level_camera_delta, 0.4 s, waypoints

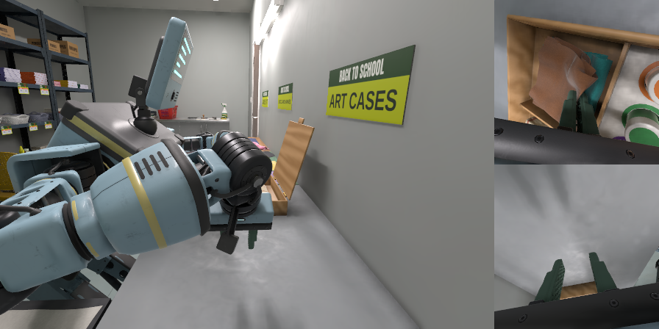R -13 268 457, -2 88 47, -100 1 -7, 39. L -37 354 995, 3 86 -51, -6 51 86, 4. Base. Camera 398, 0 23 97, 100 -2 0

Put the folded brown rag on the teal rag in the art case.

R500500500 L502502502501500500502 B500500500
